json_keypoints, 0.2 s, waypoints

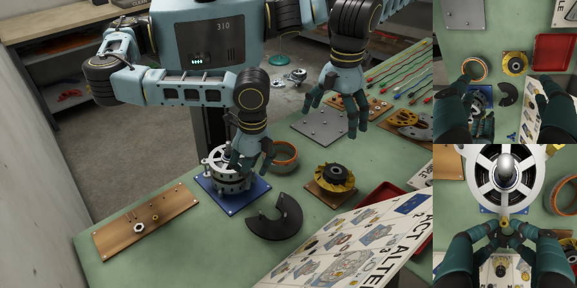R 460 46 122, 0 0 -100, -53 85 0, 16, tips 18 -17 130, 19 15 130, -19 14 129, -19 -14 130. L 423 241 220, 0 0 -100, 87 49 0, 110, tips 19 63 131, 19 -63 131, -19 -63 131, -19 63 132. Base. Camera 917 -51 611, -76 3 -65, 11 99 -9
{"right": {"points": [459.8, 46.3, 241.5, 469.1, 31.1, 121.5, 450.0, 61.5, 121.5], "thumb": [18.4, -16.8, 130.0], "index": [18.6, 15.3, 129.6], "middle": [-18.6, 14.4, 129.4], "ring": [-18.6, -14.0, 129.6]}, "left": {"points": [422.9, 241.0, 340.4, 479.5, 273.1, 220.4, 366.5, 209.1, 220.3], "thumb": [19.1, 63.2, 131.4], "index": [18.6, -62.8, 131.3], "middle": [-18.6, -62.7, 131.4], "ring": [-18.6, 62.5, 131.6]}, "base": [0.0, 0.0, 0.000]}

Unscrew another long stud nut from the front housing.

{"right": {"points": [462.8, 37.1, 241.3, 463.1, 21.0, 121.3, 461.8, 53.1, 121.3], "thumb": [18.4, -14.3, 131.0], "index": [18.6, 13.4, 131.1], "middle": [-18.6, 13.4, 130.9], "ring": [-18.6, -12.0, 131.2]}, "left": {"points": [422.8, 241.0, 340.4, 479.4, 273.2, 220.6, 366.5, 209.3, 220.3], "thumb": [19.0, 63.8, 131.3], "index": [18.6, -63.6, 131.3], "middle": [-18.6, -63.5, 131.4], "ring": [-18.6, 63.2, 131.7]}, "base": [-0.3, 0.0, 0.000]}
